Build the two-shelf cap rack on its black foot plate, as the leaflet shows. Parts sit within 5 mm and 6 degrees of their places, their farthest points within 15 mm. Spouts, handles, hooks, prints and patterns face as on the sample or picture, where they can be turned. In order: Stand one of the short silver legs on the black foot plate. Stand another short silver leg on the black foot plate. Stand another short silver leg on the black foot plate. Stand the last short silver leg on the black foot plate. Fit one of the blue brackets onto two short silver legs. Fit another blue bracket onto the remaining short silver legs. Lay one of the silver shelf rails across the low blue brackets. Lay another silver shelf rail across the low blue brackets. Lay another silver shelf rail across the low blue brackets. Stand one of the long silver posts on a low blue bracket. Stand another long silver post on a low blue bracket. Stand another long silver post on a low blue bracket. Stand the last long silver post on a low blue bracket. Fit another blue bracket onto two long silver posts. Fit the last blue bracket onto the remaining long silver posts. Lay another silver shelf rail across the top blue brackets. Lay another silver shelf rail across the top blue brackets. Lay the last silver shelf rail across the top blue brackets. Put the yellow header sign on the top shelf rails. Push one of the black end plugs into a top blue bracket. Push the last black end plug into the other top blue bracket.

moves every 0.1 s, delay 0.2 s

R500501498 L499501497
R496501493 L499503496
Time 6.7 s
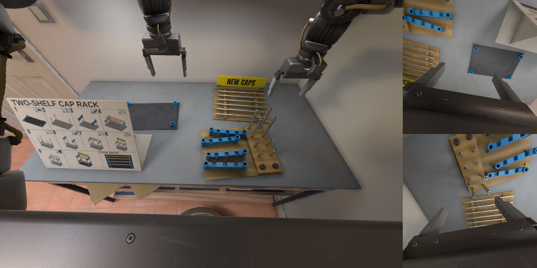C555 R581591354500600501400500502110e612507297 L470580369500600502400500503110e434503310 E501554

R491501487
R485500479
R479500471
R477500468
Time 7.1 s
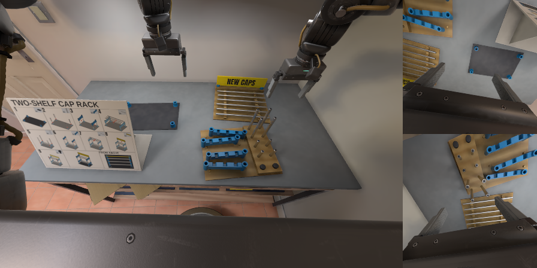C555 R578591351500600501400500502110e613507296 L470580369500600502400500503110e434503310 E501554

R478500469
R482501475e493499504
R487501483
R493500490
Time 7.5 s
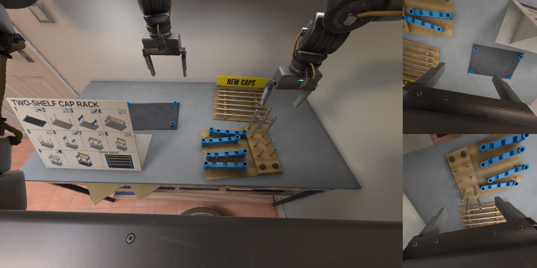C555 R569591339500600501400500502110e615506294 L470580369500600502400500503110e434503311 E501554

R497500495
R499501497
hold
R500501498
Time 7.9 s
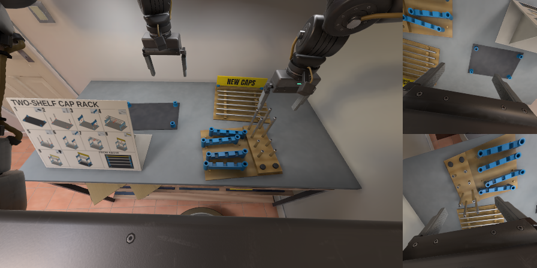C555 R567591335500600501400500502110e614505294 L470580369500600502400500503110e434503310 E501554

hold
hold
R499501497
R499501496
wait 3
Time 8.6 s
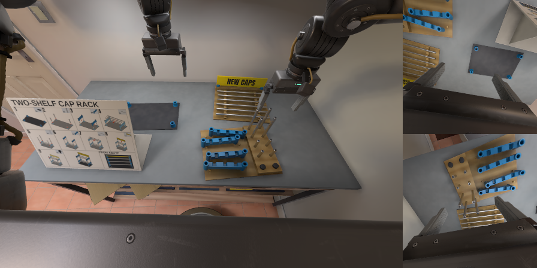C555 R567591335500600500400500502110e614505294 L470580369500600502400500503110e434503310 E501554

R500499498 L499500497
R500494498e493496507 L499495497e513501505
R499488498e493489508 L500488496e513494506
R499482498e493484508 L500482496e512489506
R500477498e493482507 L499479496e513487505
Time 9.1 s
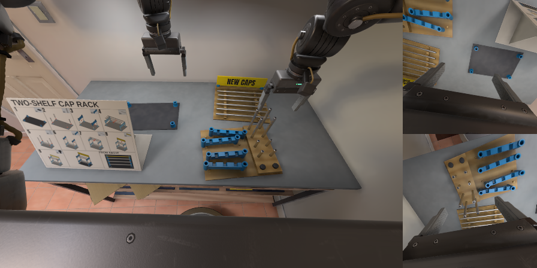C555 R567591335500600500400500502110e614505293 L470580369500600502400500503110e434502310 E501554

R500474498e493480506 L499476496e515486504
R499476498e493481506 L500478497e515487505
R499480498e493483508 L500481497e514488506
R499481498e493483508 L499482496e513488506
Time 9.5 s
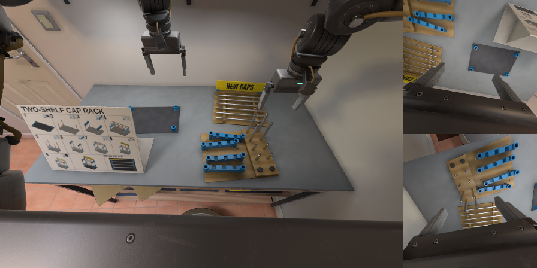C555 R567590335500600501400500502110e614504293 L470579368500600502400500503110e434502310 E501554

R499480498e493483508 L499481496e513488506
R500479498e493483508 L499481496e514488506
R500480497e493483508 L499482496e514489506
R499480498e493483508 L499482497e514489506
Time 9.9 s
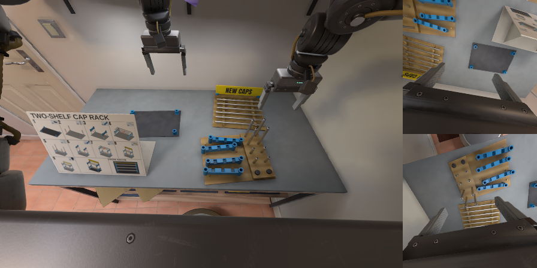C555 R567590335500600500400500502110e614503293 L470578368500600502400500503110e434501309 E501554

R499482498e493484508 L499483497e514489506
R499481498e493483508 L499482496e514489506
R500481498e493484508 L500482496e514490506
R500480498e493484508 L500482496e514490506
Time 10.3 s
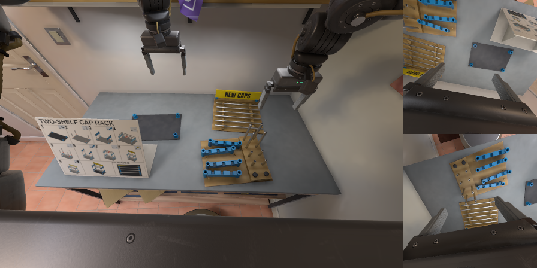C555 R567590335500600501400500502110e614503293 L470578368500600502400500503110e434501309 E501554

R499482498e493484509 L499483496e514490507
R499486498e493486510 L499487496e512491508
R499492498e493491510 L499493496e512496508
R500498498
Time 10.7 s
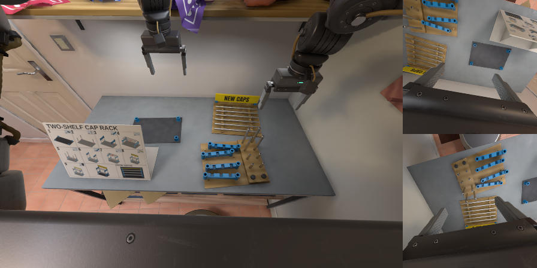C555 R567590335500600501400500502110e614504293 L470578368500600502400500503110e434502309 E501554

hold
R500500498
hold
hold
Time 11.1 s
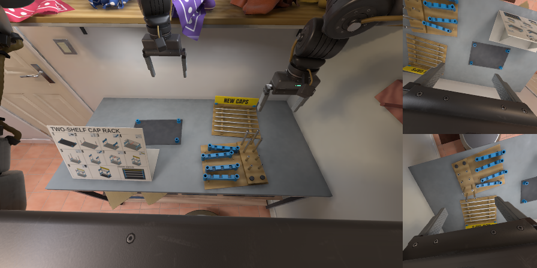C555 R567592335500600500400500502110e614505293 L470580368500600502400500503110e434503310 E501554

B500500498
B502500489
B504500475
R502501498 B506500460
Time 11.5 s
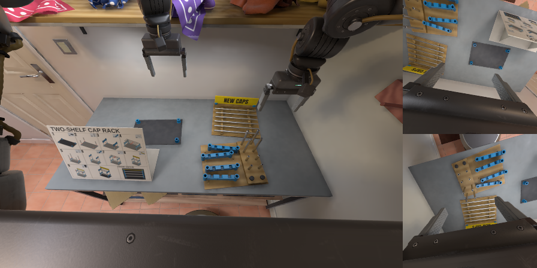C555 R567592335500600500400500502110e614505293 L470580368500600502400500503110e434502310 E501554

L504502498 B508500448
B508499436
R502501498 B509499427
B509499424
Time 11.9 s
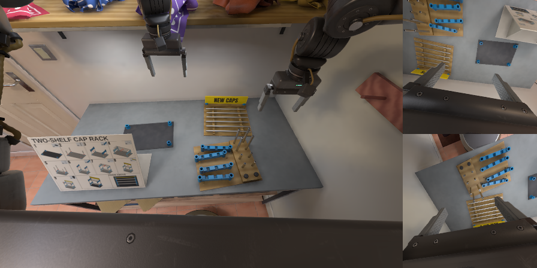C555 R567591334500600501400500502110e615505293 L470580368501600502400501503110e434502310 E501554

B510499425
L500501494 B511499429
B511500437
B510500445
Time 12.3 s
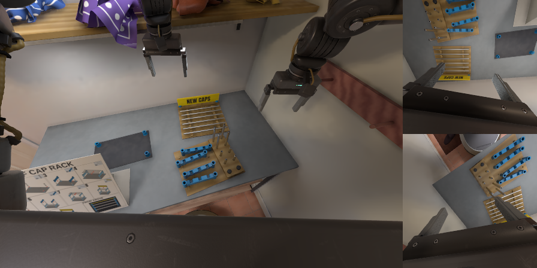C555 R567592334500600500400500502110e614505293 L470580368500600502400500503110e434503309 E501554

B508500456
L497502496 B506500469
R498500496 L497501494 B503500484
R496499497 L496501494
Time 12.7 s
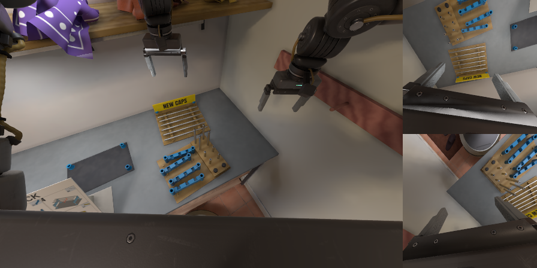C555 R567592334500600500400500502110e614505292 L470580368500600502400500503110e434503309 E501554

R496499497
hold
hold
L501502497
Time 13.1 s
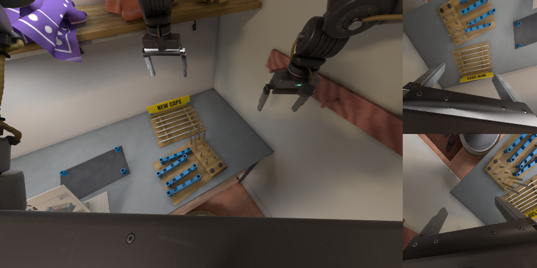C555 R567591335500600501400500502110e614505293 L470580368500600502400500503110e434503310 E501554

hold
hold
hold
hold
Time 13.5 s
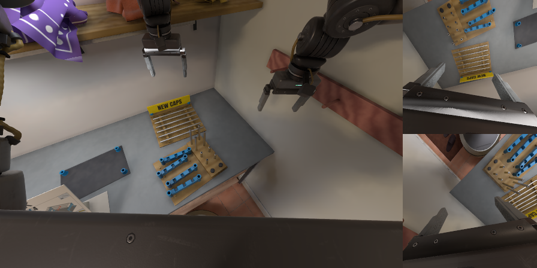C555 R567592334500600500400500502110e614505293 L470580368500600502400500503110e433503309 E501554

hold
L504511492499501500460
R501501498 L509523487498503500460
L513535482497505500460
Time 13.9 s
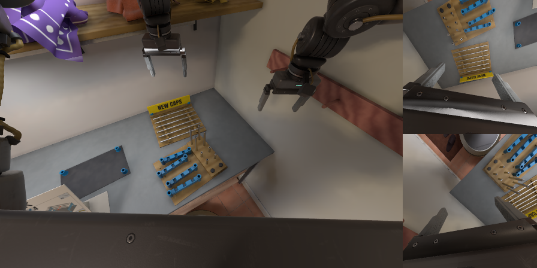C555 R567591334500600501400500502110e615505293 L470580368500600502400500503110e434503310 E501554

L516544477496507501460
L519550474496508501460
L521552474496508500463e518533516
L521552473496507500500
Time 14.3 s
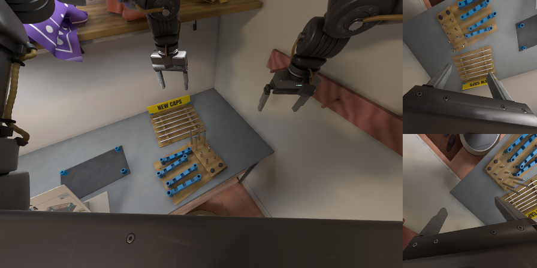C555 R567591334500600501400500502110e614505293 L474591363500600499400500509081e433509314 E501554

L520552473496508501500e521543517
L520553472495508501500
L520553473495508501500
L520552474496508501500
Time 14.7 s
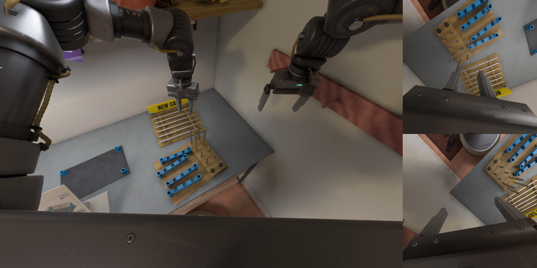C555 R567591334500600501400500502110e614505293 L484616352498600492403500522037e437523320 E501554

L520551474496508501500
L520552473496508502500e532548503
L519552473496508502500
L519553474496508502500
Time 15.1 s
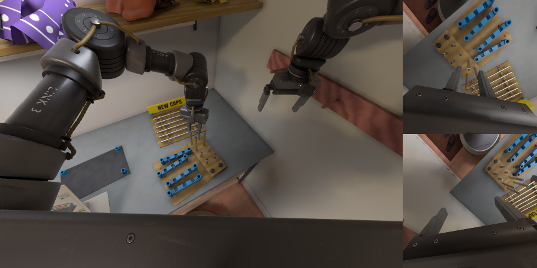C555 R567592334500600500400500502110e615505293 L493639341495599485406500534037e447540324 E501554

L519551475497508502500e534551490
L517547477497507502500
L514541479497506501500
L510531484498504501500e524533486
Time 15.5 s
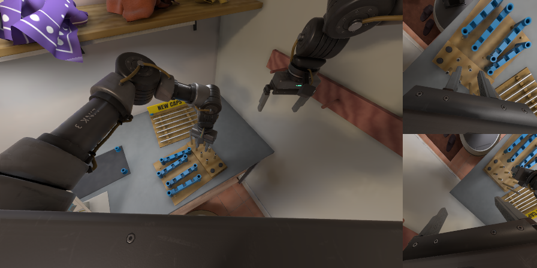C555 R567592334500600501400500502110e615505293 L501659332491598481410500544037e460560322 E501554

L505520489500502501500e517525490
L501510493500501500500
hold
hold
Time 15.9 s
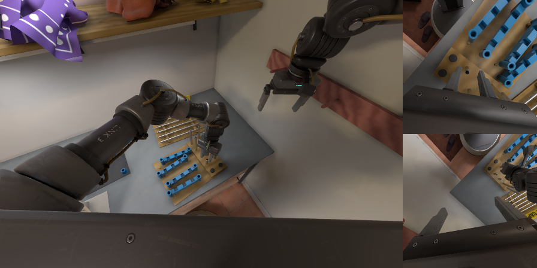C555 R567591334500600500400500502110e614505293 L507675325487597478414500551037e468573318 E501554

hold
hold
hold
L499500496
hold
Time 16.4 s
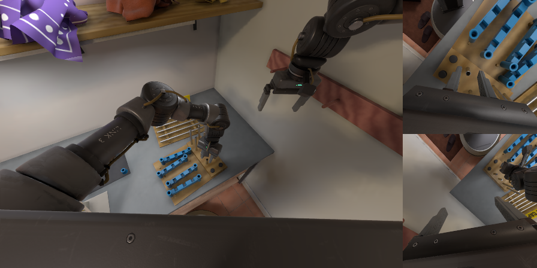C555 R567591334500600500400500502110e614505293 L507676325487597478414500551037e468574318 E501554

hold
hold
L499508497
L499516498500500501500
L499520497
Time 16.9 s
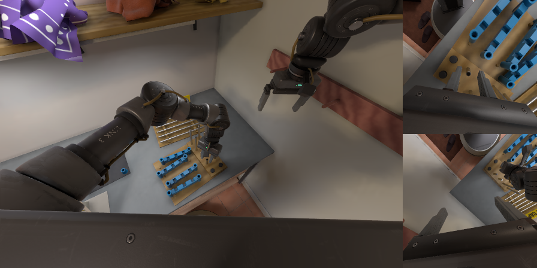C555 R567591334500600500400500502110e615505293 L507676324487597478414500551037e468574318 E501554

L499520497
L499517497
L498513497e511518490
L497507496e507514492
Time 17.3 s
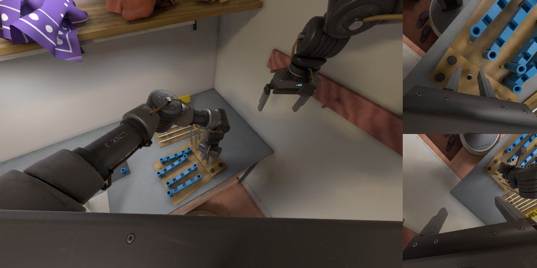C555 R567591334500600500400500502110e614505293 L508683324486597478414500551037e471580315 E501554

L497502496e506507495
hold
L498500497500500500463
hold
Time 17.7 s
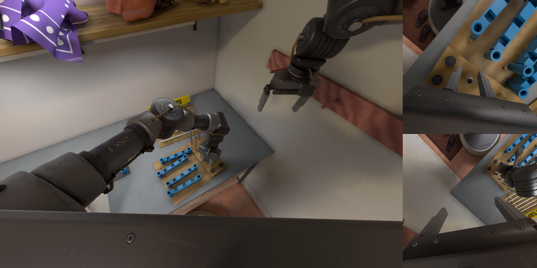C555 R567592334500600500400500502110e615505293 L508687324487597478414500551037e472584314 E501554

hold
hold
hold
hold
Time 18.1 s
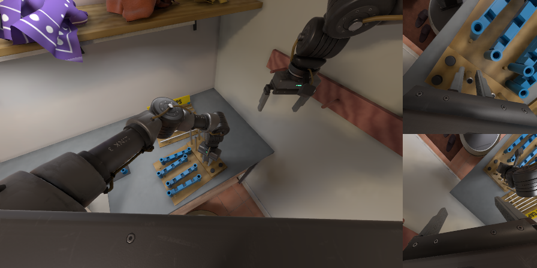C555 R567592334500600500400500502110e614505293 L507687324487597478414500551019e472584314 E501554

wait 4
L498500498
hold
hold
hold
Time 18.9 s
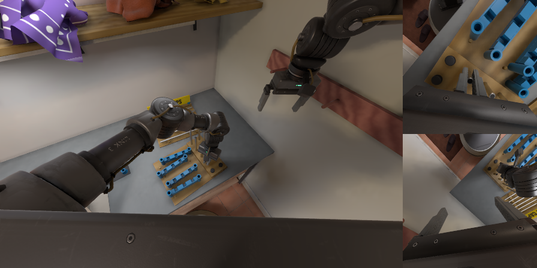C555 R567592334500600500400500502110e615505293 L508687324487597478414500551011e472584314 E501554

L498490497
L498478498
L495470498500501501500
L487467497500502501500
L469468496500504500500
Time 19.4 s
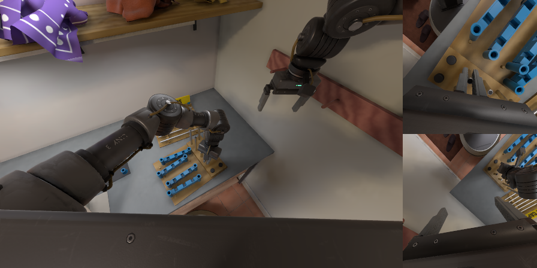C555 R567592334500600500400500502110e614505293 L508683324487597478414500551011e470581315 E501554

L452474495499507500500e456473517
L440487494499509500500e454475514
L434498494499509500500e453485510
L434503494499509500500e452494506
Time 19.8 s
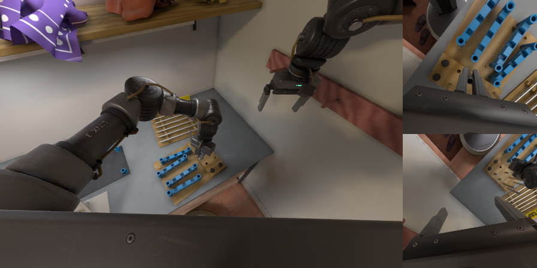C555 R567592334500600500400500502110e614505293 L499671324486597479417499555011e455570322 E501554

L435504494500509501500e449498501
L436503494500509501500e450500498
L435502494500510501500
L435501494500510500500
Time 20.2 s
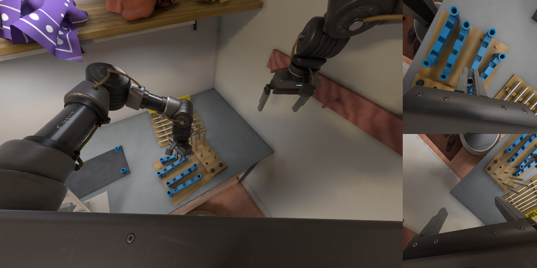C555 R567591334500600500400500502110e615505293 L468669322483597481426500568011e432564325 E501554

L435501494500509500500
L435502494500509501500
L436503494500509501500e451502481
L436503494500509500500e449505476
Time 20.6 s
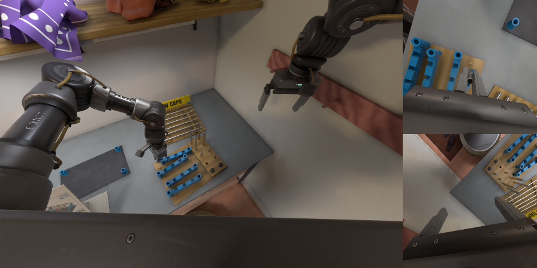C555 R567591334500600500400500502110e615505293 L444669320481597483435500576011e408562321 E501554

L435503494500509500500e453503474
L435503495500510501500e456505471
L436503495501510501500e460506469
L436503494501509500500e462502467
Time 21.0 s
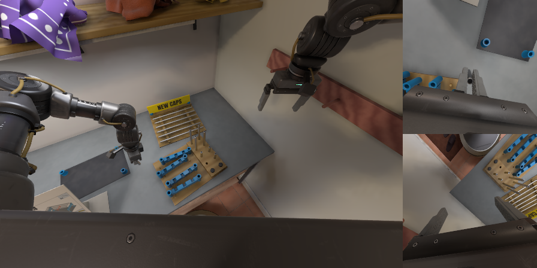C555 R567591334500600500400500502110e614505293 L416670318479597486446500584011e384562310 E501554

L437503494500509500500e467504467
L436503495500510501500e471505467
L436503495500510501500e475507467
L436503495501510500500e480503471
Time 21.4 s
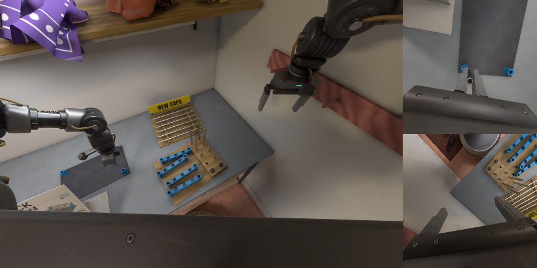C555 R567591334500600500400500502110e615505293 L388672316477597489459500591011e365563293 E501554

L436503494501510500500e486500478
L436502495501510500500e490500483
L437502495500510500500e493505486
L437502495500510501500
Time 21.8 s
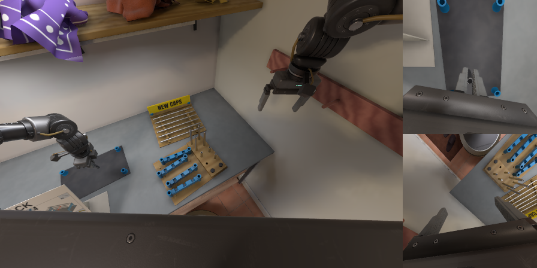C555 R567591334500600500400500502110e615505293 L357674314475597493474500596011e353564276 E501554

L437503495500509501500
L442502496501509500500
L449502496501508500500
L462501496500506501500
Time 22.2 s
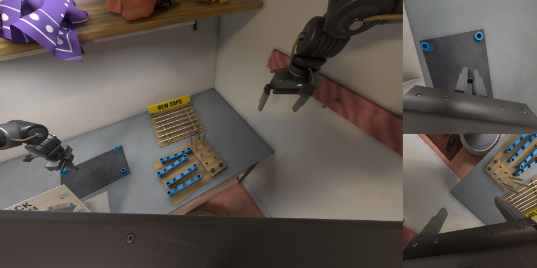C555 R567591334500600501400500502110e615505293 L329674313474597496487500599011e349565267 E501554

L476501497500504501500
L490500499
L499500499500501500500
hold
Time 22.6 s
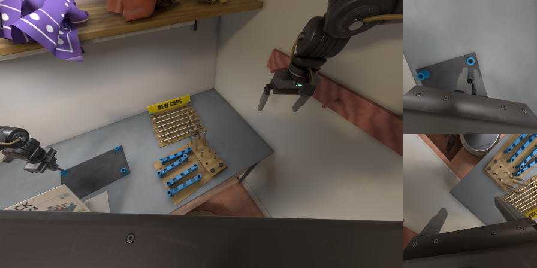C555 R567591334500600501400500502110e615505293 L312675311474597499496500600011e349566266 E501554

hold
hold
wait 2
L502500498
hold
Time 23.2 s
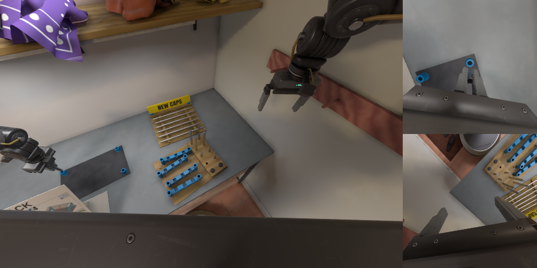C555 R567591334500600500400500502110e615505293 L311675312474597499497500600011e349567266 E501554

hold
hold
L492504498
L485508498
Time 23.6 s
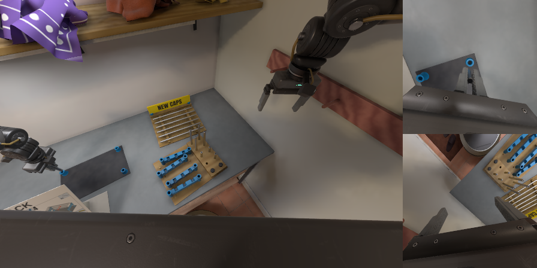C555 R567591334500600500400500502110e615505293 L311675312474597499497500600011e349567266 E501554

L488513498
L494516498
L498515498
L500513498
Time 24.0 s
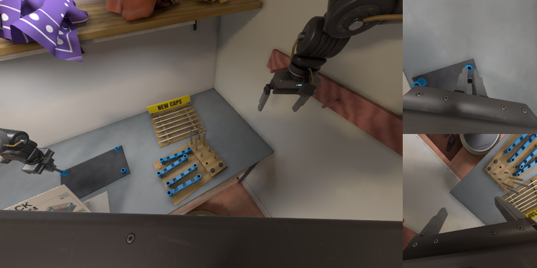C555 R567591334500600500400500502110e615505293 L306679312474597499497500600011e351570269 E501554

L501513497
L502514497
L502516497
L501516497499501499500
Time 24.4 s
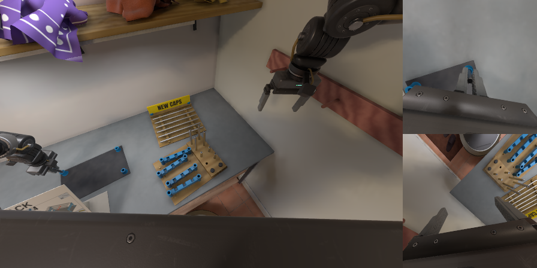C555 R567591335500600501400500502110e614505293 L305684312474596500497499600011e352575272 E501554

L501510497
L502503497
hold
hold
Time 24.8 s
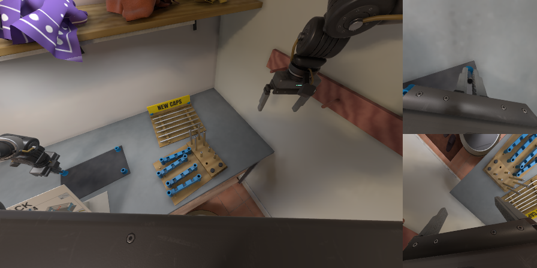C555 R567591334500600500400500502110e614505293 L305687312474597500498500600011e354578273 E501554

hold
hold
L503502497500500500523
hold
hold
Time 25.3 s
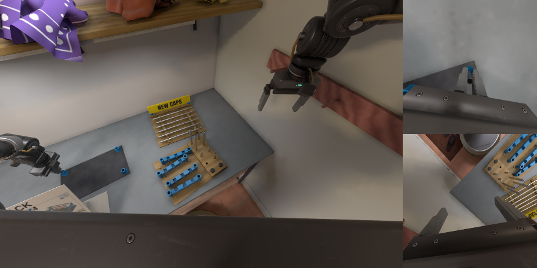C555 R567591334500600500400500502110e614505293 L305687312474597500497500600011e354578273 E501554

hold
hold
hold
L501497497
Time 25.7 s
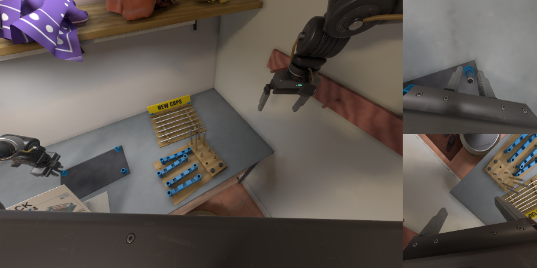C555 R567591334500600500400500502110e615505293 L306688312474597500497500600034e355578272 E501554

L501487498
L504476498500501500503
L521473500500505500500
L541478502500509500500
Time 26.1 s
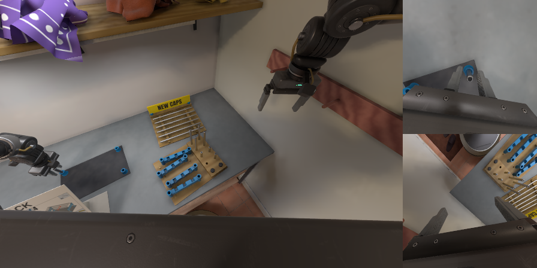C555 R567591334500600500400500502110e615505293 L306686312474597500498500600034e353576271 E501554

L556487504500513500500
L563495506500515500500
L566499507499516500500
L567501507499516499500
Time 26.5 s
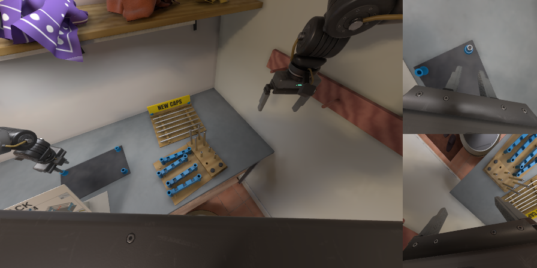C555 R567591334500600500400500502110e615505293 L321677313474596503510499600037e348566264 E501554

L567501506500516499500
L567500505500516500500e514503531
L566500506500516500500e518505537
L567500506500516499500e522506541
